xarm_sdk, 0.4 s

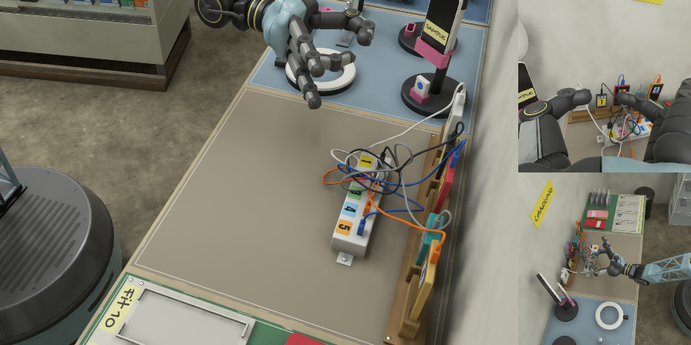R 932 139 235, 97 -26 -1, -26 -97 0, 40, tips 0 -33 158, 30 125 157, 0 30 160, -30 124 157. Camera 1022 -598 721, -23 64 -73, 94 33 -1
arm.set_servo_cartesian([932.4, 139.1, 234.7, -164.9, -89.6, -29.9])
arm.set_gripper_position(224)
arm.move_thumb(0.0, -33.0, 157.9)
arm.move_index(30.3, 124.8, 156.9)
arm.move_middle(0.0, 30.3, 159.9)
arm.move_ring(-30.3, 124.5, 157.3)

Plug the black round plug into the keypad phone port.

finish()
